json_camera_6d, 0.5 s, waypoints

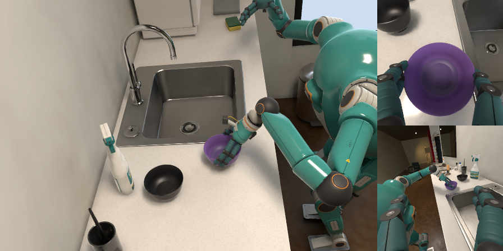R 280 -414 1468, -20 79 -58, -94 0 33, 126, tips 0 -75 146, 12 74 147, -12 74 147. L 116 77 1305, -52 55 66, 19 -68 71, 121, tips 0 72 146, 12 -68 146, -12 -65 147. Camera 1008, -12 -73 -67
{"right": {"position": [0.280, -0.414, 1.468], "rotation": [-0.263, -0.618, -0.741, -0.944, 0.005, 0.331], "gripper": 0.126, "thumb": [0.000, -0.075, 0.146], "index": [0.012, 0.074, 0.147], "middle": [-0.012, 0.074, 0.147]}, "left": {"position": [0.116, 0.077, 1.305], "rotation": [-0.833, -0.492, -0.252, 0.185, -0.678, 0.711], "gripper": 0.121, "thumb": [0.000, 0.072, 0.146], "index": [0.012, -0.068, 0.146], "middle": [-0.012, -0.065, 0.147]}}

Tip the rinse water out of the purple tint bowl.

{"right": {"position": [0.280, -0.415, 1.468], "rotation": [-0.263, -0.618, -0.741, -0.944, 0.005, 0.330], "gripper": 0.126, "thumb": [0.000, -0.075, 0.146], "index": [0.012, 0.074, 0.147], "middle": [-0.012, 0.074, 0.147]}, "left": {"position": [0.103, 0.013, 1.285], "rotation": [-0.824, -0.521, -0.224, 0.237, -0.674, 0.699], "gripper": 0.106, "thumb": [0.000, 0.053, 0.152], "index": [0.012, -0.051, 0.149], "middle": [-0.012, -0.053, 0.148]}}
